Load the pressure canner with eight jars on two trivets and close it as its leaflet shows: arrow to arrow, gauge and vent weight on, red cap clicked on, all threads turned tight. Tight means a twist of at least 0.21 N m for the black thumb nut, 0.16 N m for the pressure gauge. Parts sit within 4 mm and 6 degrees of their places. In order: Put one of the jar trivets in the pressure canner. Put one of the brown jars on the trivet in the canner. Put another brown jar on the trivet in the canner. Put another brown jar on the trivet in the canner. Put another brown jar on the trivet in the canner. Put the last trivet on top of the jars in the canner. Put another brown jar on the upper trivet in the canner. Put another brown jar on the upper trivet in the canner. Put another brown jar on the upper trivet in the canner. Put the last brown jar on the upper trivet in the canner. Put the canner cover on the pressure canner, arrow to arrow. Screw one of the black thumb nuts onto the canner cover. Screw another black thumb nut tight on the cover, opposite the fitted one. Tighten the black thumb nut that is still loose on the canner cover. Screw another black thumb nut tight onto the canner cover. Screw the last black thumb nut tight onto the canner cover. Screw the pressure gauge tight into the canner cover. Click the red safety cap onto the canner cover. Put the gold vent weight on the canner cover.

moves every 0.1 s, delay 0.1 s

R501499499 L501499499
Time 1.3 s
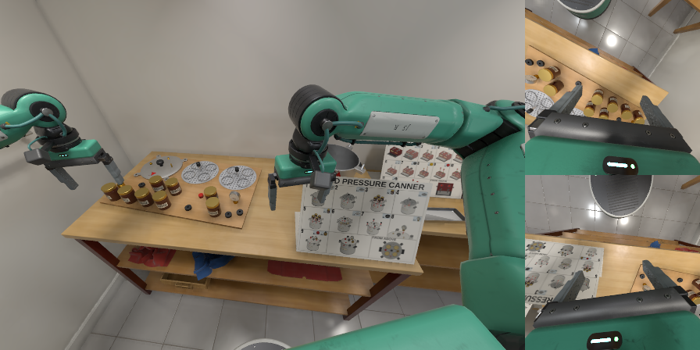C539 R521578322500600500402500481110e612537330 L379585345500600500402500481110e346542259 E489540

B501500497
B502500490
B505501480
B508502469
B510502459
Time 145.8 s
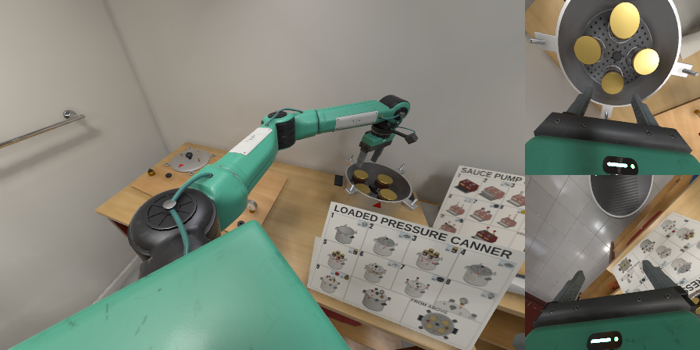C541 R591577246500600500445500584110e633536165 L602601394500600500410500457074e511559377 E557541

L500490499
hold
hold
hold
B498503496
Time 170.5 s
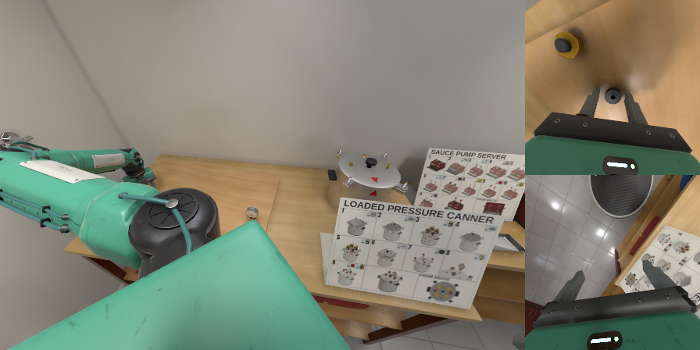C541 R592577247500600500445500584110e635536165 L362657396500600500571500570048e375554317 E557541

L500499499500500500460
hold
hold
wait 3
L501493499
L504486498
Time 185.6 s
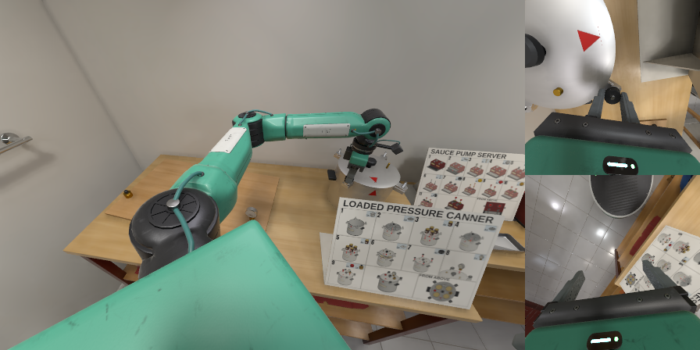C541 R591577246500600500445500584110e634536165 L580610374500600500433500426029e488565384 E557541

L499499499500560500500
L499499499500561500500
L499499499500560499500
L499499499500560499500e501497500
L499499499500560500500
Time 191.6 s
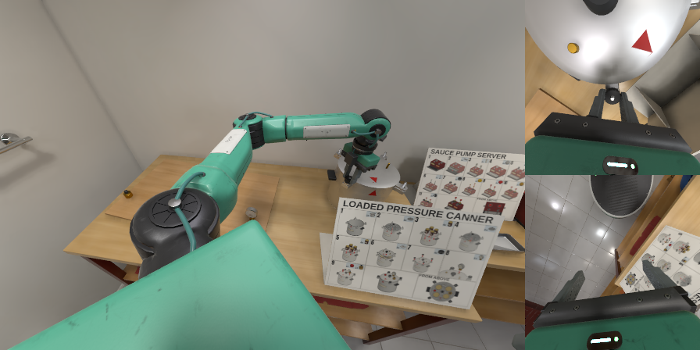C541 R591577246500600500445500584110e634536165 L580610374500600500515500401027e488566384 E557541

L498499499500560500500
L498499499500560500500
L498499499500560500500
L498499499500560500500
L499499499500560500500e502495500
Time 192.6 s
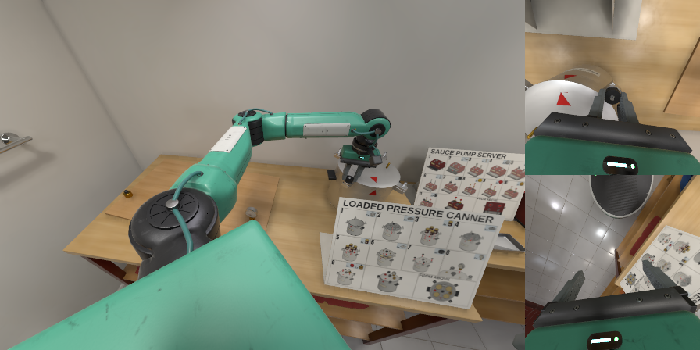C541 R591577246500600500445500584110e634536165 L580610374500600500417500556027e488564384 E557541

L499499499500557499500
L499499499500543499500
L499499499500525500500
L499499499500511500500
hold
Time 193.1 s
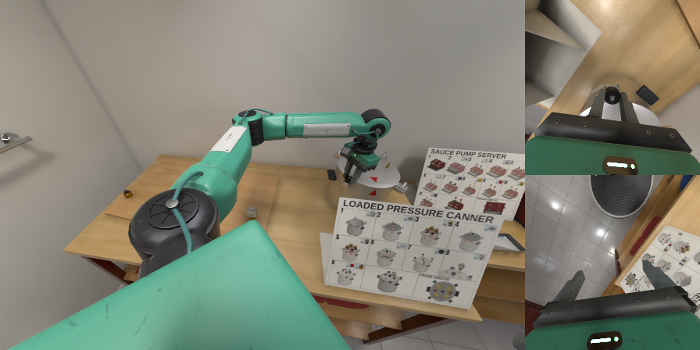C541 R592577246500600500445500584110e634536165 L580610374500600500467500595027e488564384 E557541

hold
L499499499500500500517
hold
hold
hold
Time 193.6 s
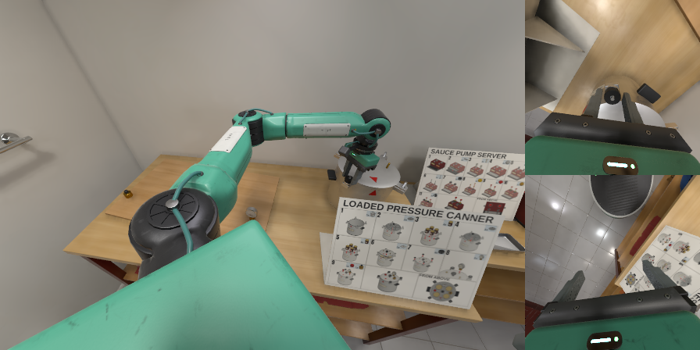C541 R592577246500600500445500584110e634536165 L580610374500600500469500595044e488564384 E557541

L499498499
L499493499
L499485499500499500500
L499471499500497500500
L495462499500494500500
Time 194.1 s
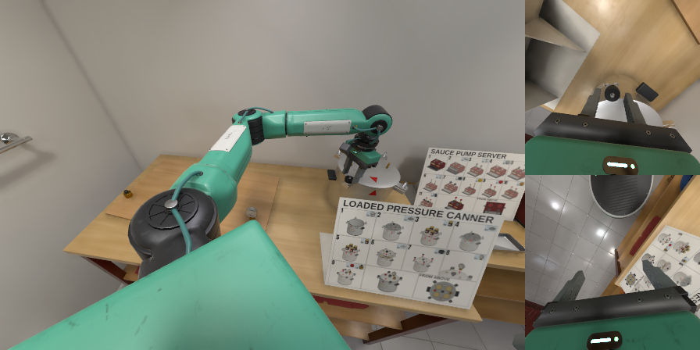C541 R592577246500600500445500584110e634536165 L580604374500600500467500594044e488561384 E557541

L478470496500486500500e484485504
L458486494500478500504e464492506
L446502493500473500500
L444512493500472500500
L445517493500471500500
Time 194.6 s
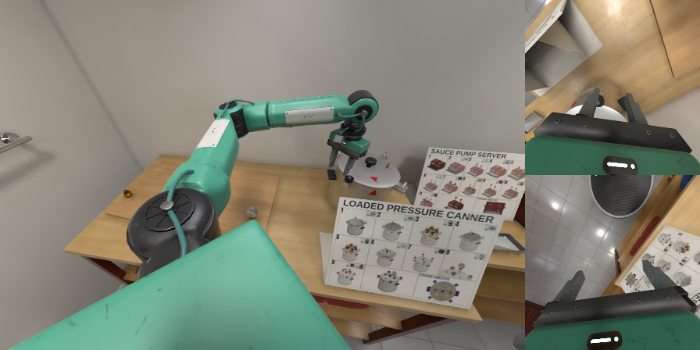C541 R592577246500600500445500584110e634536165 L560598372500600501434500575048e469558386 E557541

L445519492500471501500
L445519492499471501500
L445519492499471500500
L445519492500471500500
L446520492500471501500
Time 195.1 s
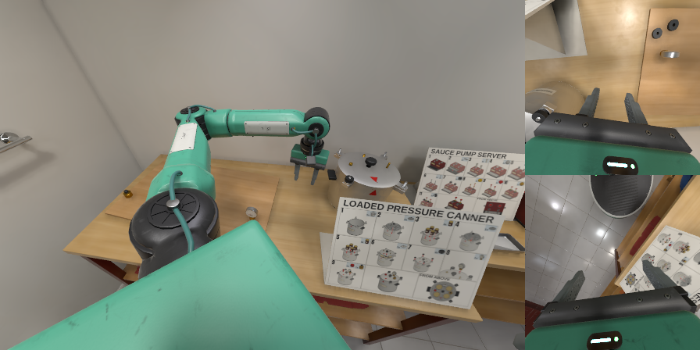C541 R592577246500600500445500584110e634536165 L531609368501600501405500530048e439560381 E557541

L446520492499471501500
L446520492499471500500
L446520492500471500500
L446520492500471500500
L447519492500472500500e452487464
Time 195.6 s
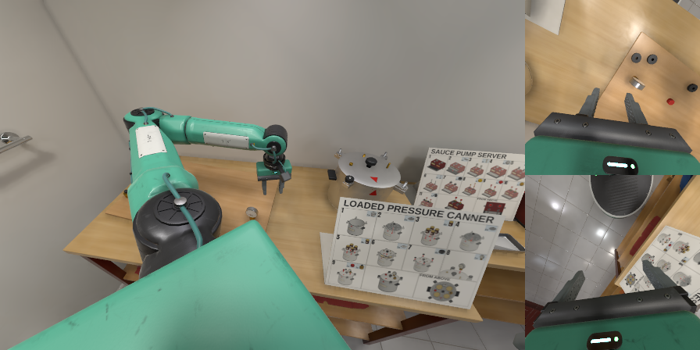C541 R592577246500600500445500584110e634536165 L503620364500600500403501477048e410555366 E557541

L448519492500472501500
L448520492500471500500
L447520492499471500500
L446519492500471500500e465482453
L447519493500472500500e470485453
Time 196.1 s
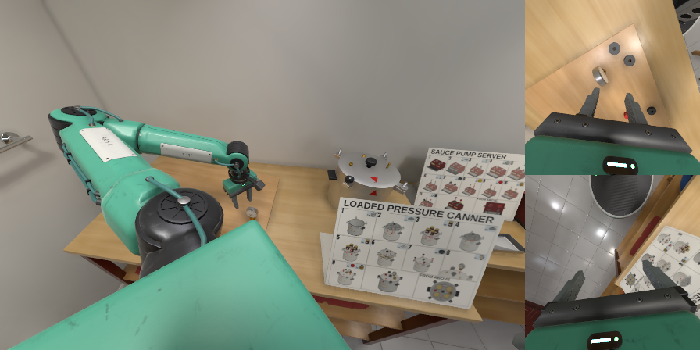C541 R592577246500600500445500584110e634536165 L475631360500600500428500431048e388546343 E557541

L447520493500472500500e474486453
L447520493500472501500e478487455
L447519492500471501500e482488456
L448519493500472500500e485492457
L452518494500474500500e488493463
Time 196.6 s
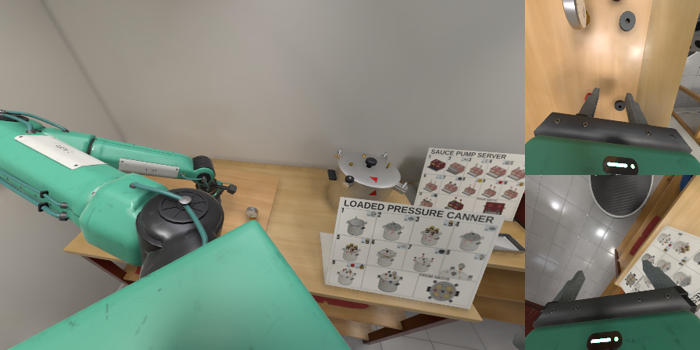C541 R592577247500600500445500584110e634536165 L447642357500600500472500404048e377539318 E557541

L458516494500477500500e491496469
L473514496500484500500e495502482
L487512498500490500500
L496507499500495501500
hold
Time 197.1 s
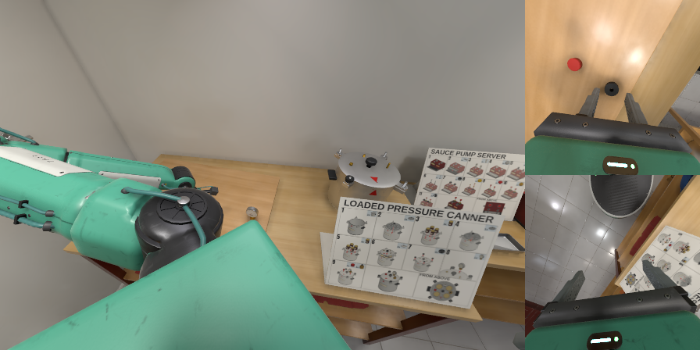C541 R592577247500600500445500584110e634536165 L434650355500600500499500400048e374540310 E557541

hold
hold
L500502499
L500506500
L500511500
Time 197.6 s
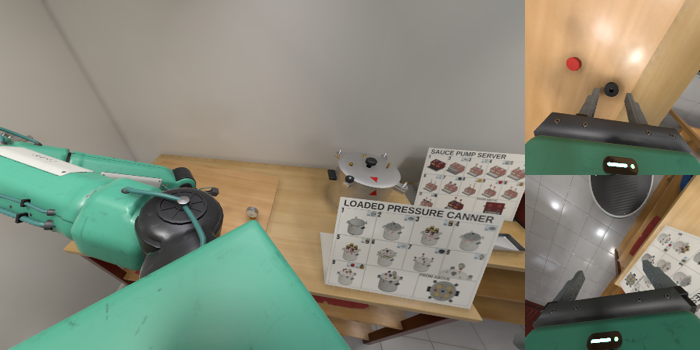C541 R592577247500600500445500584110e634536165 L434651355500600500499500400048e375540311 E557541

L500514500
L499512500
L499507500
L500503499e499504501
Le498504498
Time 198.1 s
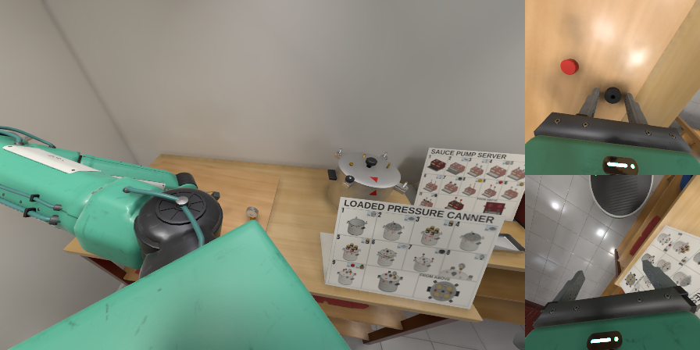C541 R592577247500600500445500584110e634536165 L434657356500600500499500400048e375543314 E557541

hold
L499499499500500500460
L500499499500500500460
L500499499500500500460
L500499499500500500490
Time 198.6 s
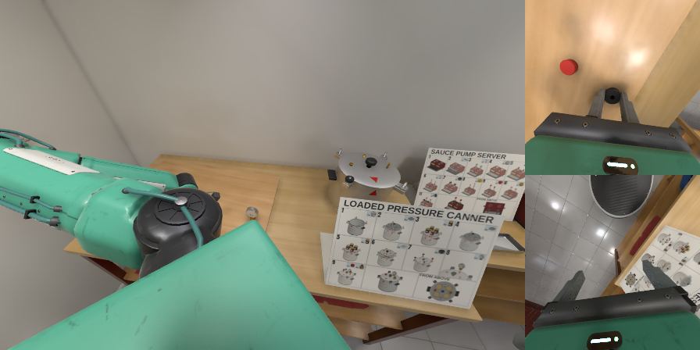C541 R592577247500600500445500584110e634536165 L434657356500600500499500400028e375544314 E557541

L499499499500500500490
L499499499501500500490
hold
hold
L500499499
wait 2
L500493499
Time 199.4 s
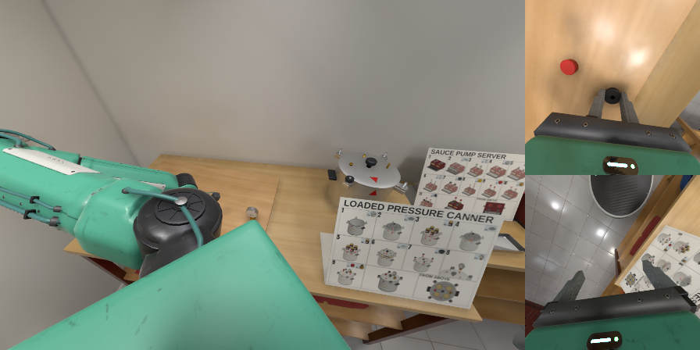C541 R592577247500600500445500584110e634536165 L434657356500600500499500400028e375544314 E557541

L503485500500499500500
L512476502500492500500
L522469505500484500500
L533466508500476500500e502510511
L541466511500470500500e505517522
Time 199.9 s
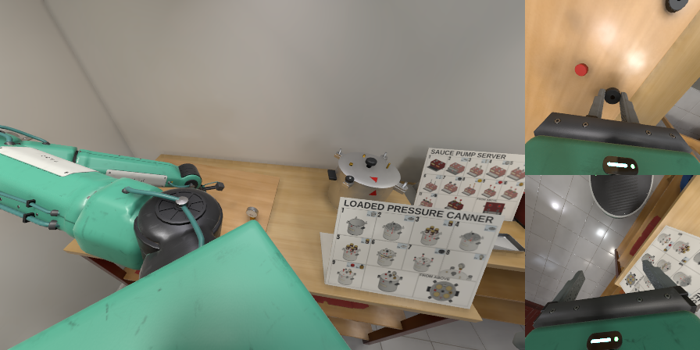C541 R592577247500600500445500584110e635536165 L443644358500600500520500402028e375543315 E557541

L545467512500467500500e509518532
L546467512500466500500e514516539
L546467512500467500500e517516542
L545467512500467500500
L545466512500467500500
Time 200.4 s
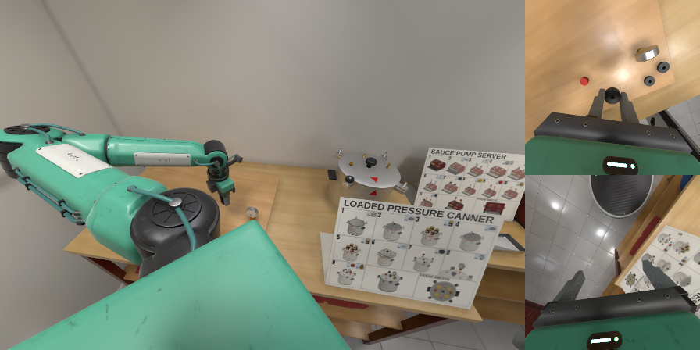C541 R592577247500600500445500584110e634536165 L470624366499600500577500436028e382552334 E557541

L545466511500467500500
L546467511500467500500
L546467512500466500500
L546467512500466500500
L545466512500466500500
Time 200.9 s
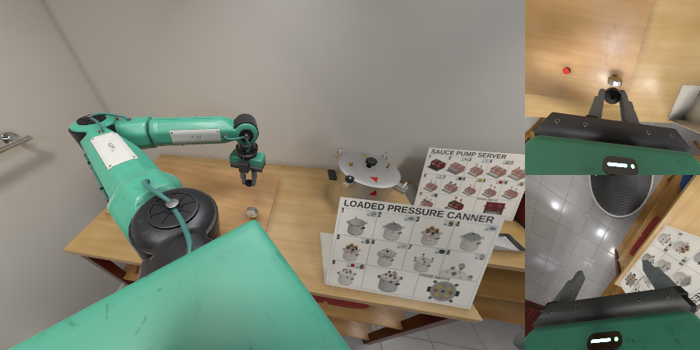C541 R592577247500600500445500584110e634536165 L491609372500600500599500486028e400555358 E557541

L545466512501467500500
L545467511501467500500
L541470510500469500500
L536473509500473499500
L526480506501481499500
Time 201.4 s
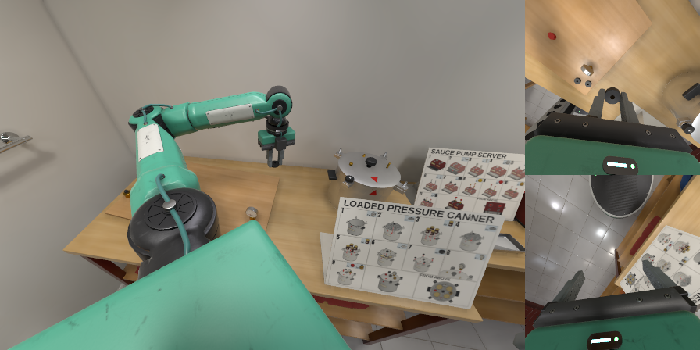C541 R592577246500600500445500584110e634536165 L514592379500600500591500542028e423557374 E557541

L515488503501488500500e519497508
L506493501e510497504
L502497499e504499501
L500500498500500500500e502501501
Le503500501
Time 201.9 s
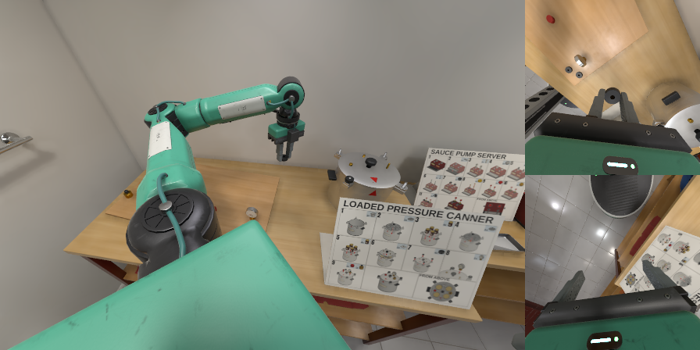C541 R592577246500600500445500584110e634536165 L518590380500600500586500552028e428556377 E557541

hold
hold
B504496502
B512488505
B521479509
B529471512
